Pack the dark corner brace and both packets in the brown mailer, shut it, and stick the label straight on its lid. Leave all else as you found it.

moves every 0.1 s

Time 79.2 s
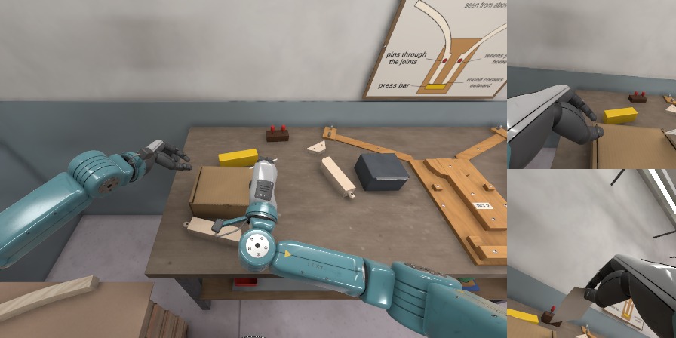C548 R502605348504550587522415548000t512545623i517553625m507545563e567604274 L452611357568570524532500405006t515468625i516438625m506457574e385586263 E500548

R458501501e460499504
R458501501e459497503
R462502501e464494505
R469502501t508507498i501492497e471490508
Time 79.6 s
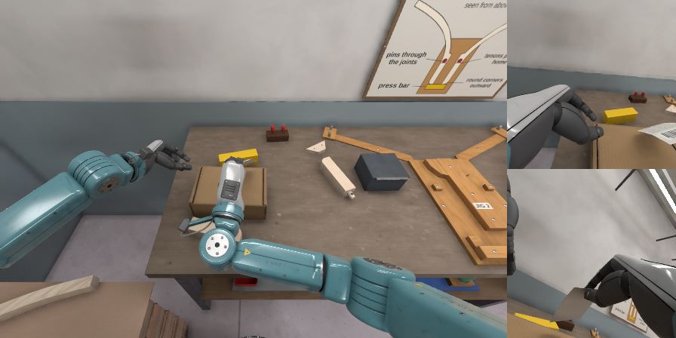C548 R485606348504549587522415547000t512545623i517553625m507545563e550603276 L452612357568570524532500405006t515468625i516438625m506457574e385586263 E500548

R480501501t509509497i501490496e481491508
R491500500i501489496
R498500500
Rt510509497
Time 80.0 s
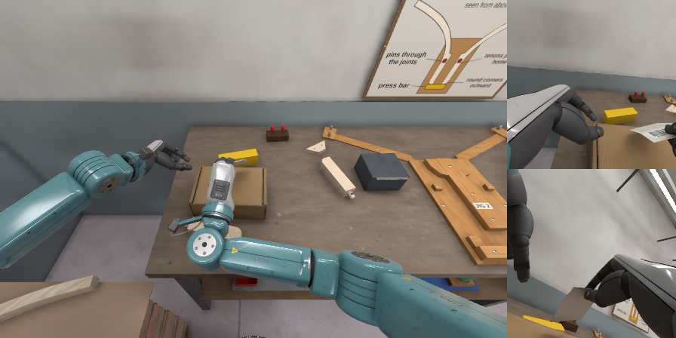C548 R481606349504550587522415548000t512545623i516553625m507545563e545600277 L452612357568570524532500405006t515468625i516438625m506457574e385586263 E500548

hold
R500501501500501504500
R500502502500504509500e492495503
R499502503500506513500e488492506
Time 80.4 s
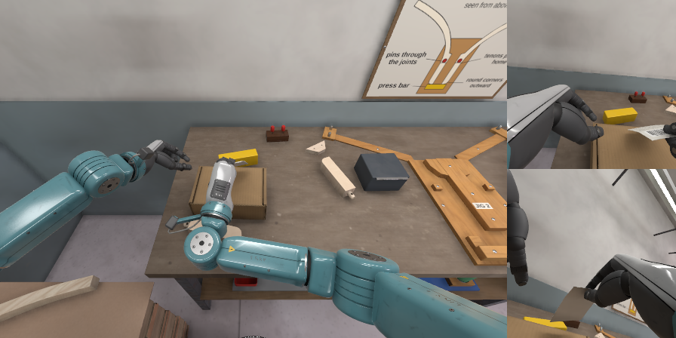C548 R481606349502550587531417547000t512545623i516553625m507545563e543600278 L452612357568570524532500405006t515468625i516438625m506457574e385586263 E500548

R498502504501507514500e486491506
R498503503501507515500e485494502
R499503503500506515500
R499502502500505511500e490496500
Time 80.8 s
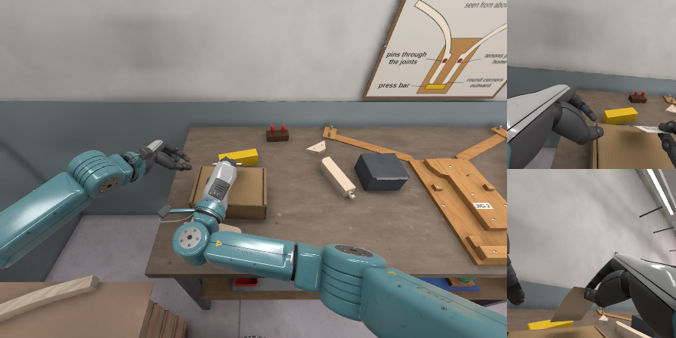C548 R480607351500549587552426542000t512545623i516553625m507545563e538597279 L452611357568570524532500405006t515468625i516438625m506457574e385586263 E500548

hold
R500500501
R501500501500500500500
R500500500
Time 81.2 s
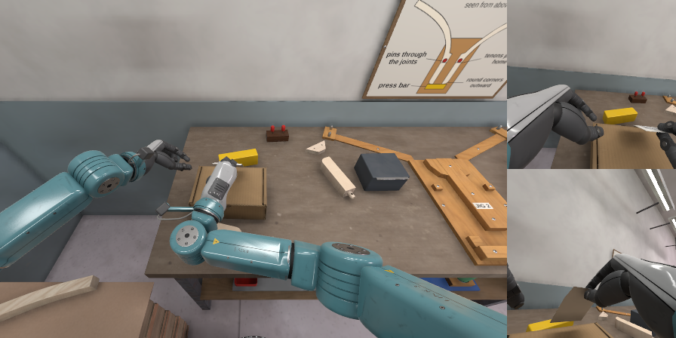C548 R480607351500549587555427541000t512545623i516553625m507545563e536596279 L452611357568570524532500405006t515468625i516438625m506457574e385585263 E500548

R500503500 L504502502501502500500
R501508501500499499500 L510504505503505501500
R501513499 L518507508505509502500
R501516496 L524510510507512502500
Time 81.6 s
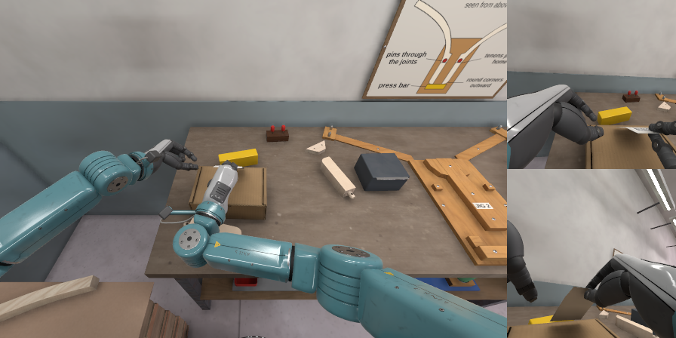C548 R480611351500549587554427542000t512545623i516553625m507545563e536597278 L458614359569570521523506403006t515468625i516438625m506457574e387586265 E500548

R499518492 L527511512508514502500
R499518489 L527511513508514502500
R499519488 L528511513508514502500
R499520489 L529511512509514503500
